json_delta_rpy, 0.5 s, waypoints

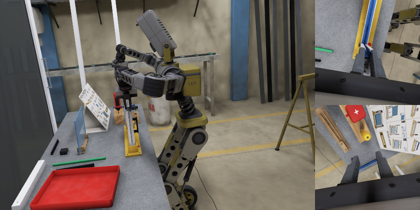R 364 -403 1063, 21 -14 -97, 96 -15 23, 36. L 310 149 1004, 0 -34 -94, -100 -2 1, 13. Base. Camera 282 1525 1436, -9 -95 -31, -99 12 -8

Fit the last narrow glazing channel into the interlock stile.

{"right": {"position": {"x": 0.0, "y": 0.1, "z": 0.1}}, "left": {"position": {"x": 0.0, "y": 0.0, "z": 0.9}, "grip": 0.24}}
